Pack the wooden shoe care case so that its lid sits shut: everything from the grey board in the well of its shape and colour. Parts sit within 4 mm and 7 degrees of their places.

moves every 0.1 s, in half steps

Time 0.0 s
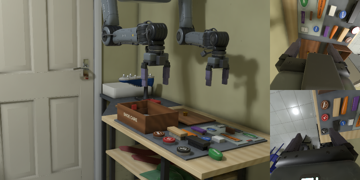C511 R524565596500600500586500551094e476518672 L602573652500600500414500449094e576519739

hold
B502498500
B507494500
B514487500
B521480500
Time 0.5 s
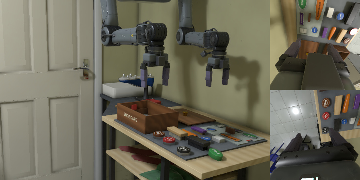C511 R523565591500600500586500551094e475518668 L601573647500600500414500449094e575519735

B528474500
B533469500
B538465500
B542461500
B546458500
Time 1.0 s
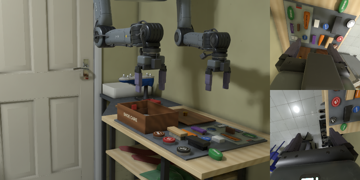C511 R517565564500600500586500551094e469518643 L595573619500600500414500449094e569519709

B548456500
B549455500
B549455500
B549455500
B547456500
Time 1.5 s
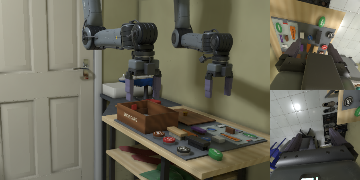C511 R510565527500600500586500551094e461518606 L587573583500600500414500449094e561519673

B544459500
B540463500
B536467500
B531472500
B525477500
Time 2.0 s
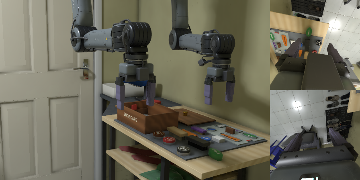C511 R504565500500600500586500551094e455518578 L581573556500600500414500449094e555519644

B518483500
B511489500
B505496500
hold
hold
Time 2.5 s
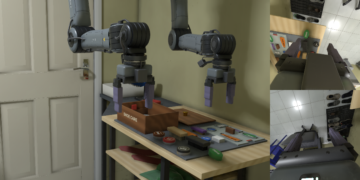C511 R503565495500600500586500551094e454518570 L580573550500600500414500449094e554519637

hold
hold
hold
L493510506500500500480
L485524514500502500500
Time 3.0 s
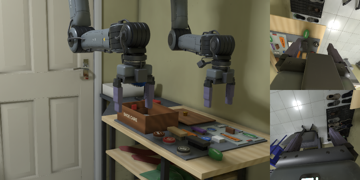C511 R503565495500600500586500551094e454518570 L579575551500600500414500449094e553519638

L472546530500506500500
L461562541500510500500
L456570546500514500500
L454574545500514500500
L454576547500514500500
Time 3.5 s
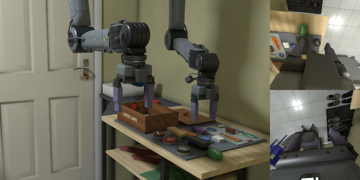C511 R503565495500600500586500551094e454518570 L568593562500600500409500459074e550520648

L454576547500514500500
L454574547500512500500
L456572546500512500500
L461568541498512500500
L467562533498510500500
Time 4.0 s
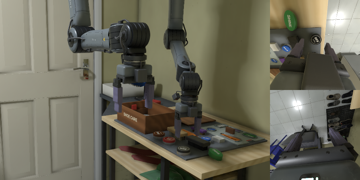C511 R503565495500600500586500551094e454518570 L556613574500600500404500470074e549520656

L480546519500506500500
L493528506500504500500
L500512498
L500504500
hold
hold
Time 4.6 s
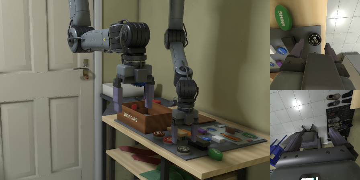C511 R503565495500600500586500551094e454518570 L554619576500600500404500473074e550520655

L500514500
L500528502
L500536502
L500538500
L500528498
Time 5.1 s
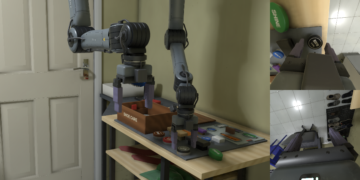C511 R503565495500600500586500551094e454518570 L554626576500600500404500473074e550520651

L500516500
L500508502
hold
hold
L500500500500500500468
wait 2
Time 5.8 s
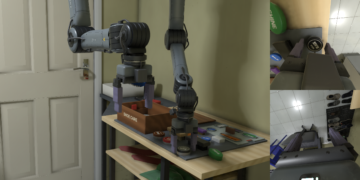C511 R503565495500600500586500551094e454518570 L554628576500600500404500473074e550520649

hold
hold
hold
hold
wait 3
L499482504
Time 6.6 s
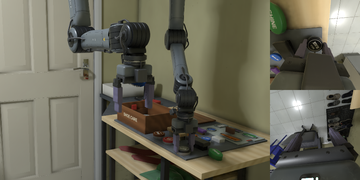C511 R503565495500600500586500551094e454518570 L554628576500600500404500473054e550520649

L497464511500502500500
L491450537500504500500
L481442565500508502500
L477450586500512500500
L475460595500512500500
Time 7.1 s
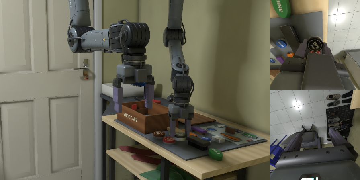C511 R503565495500600500586500551094e454518570 L550615589500600500402500479054e550517669

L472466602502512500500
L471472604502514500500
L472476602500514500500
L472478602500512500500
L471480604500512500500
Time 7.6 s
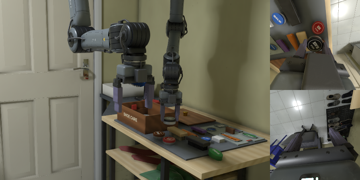C511 R503565495500600500586500551094e454518570 L542607617500600500400500491054e556506694

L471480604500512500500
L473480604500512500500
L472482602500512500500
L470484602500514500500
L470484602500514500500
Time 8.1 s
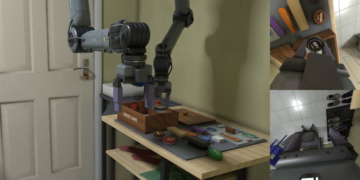C511 R503565495500600500586500551094e454518570 L534602646500600500400500503054e566492709

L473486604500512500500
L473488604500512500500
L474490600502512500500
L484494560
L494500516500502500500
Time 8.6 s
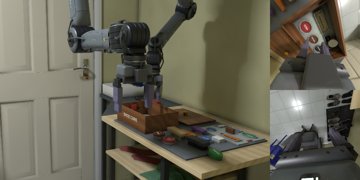C511 R503565495500600500586500551094e454518570 L526599671500600500401500513042e570482716

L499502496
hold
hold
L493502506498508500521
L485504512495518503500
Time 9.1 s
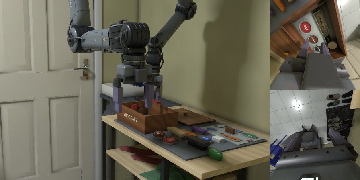C511 R503565494500600500586500551094e454518570 L526599671500600499401500516042e570482716

L473508523493530506500
L463512532489542507500
L456514536488548509500
L454514539488550509500
L454514539486550510500
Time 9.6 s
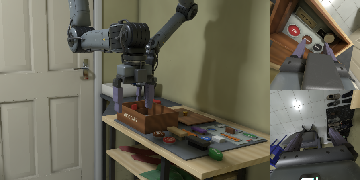C511 R503565495500600500586500551094e454518570 L515602680491599491415497553063e572483715

L454514539486550510500
L456512538488550509500
L457510534490546509500
L469508524491534506500
L480506518495520503500
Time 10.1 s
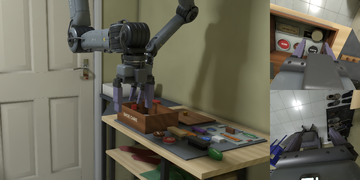C511 R503565495500600500586500551094e454518570 L504606689479597486445500584063e572486713

L492504508498510500500
hold
hold
hold
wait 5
L498502500
